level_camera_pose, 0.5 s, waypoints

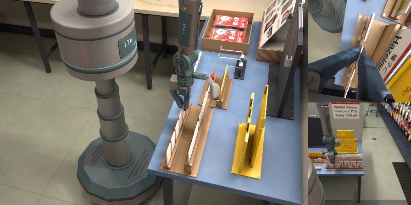R 85 960 1023, 0 100 0, 96 0 -30, 2. Base. Camera 1044, -3 67 74, 100 4 0
R521740506500600500596500470002 B500500500

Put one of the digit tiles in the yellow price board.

R525710504500600500596500470000
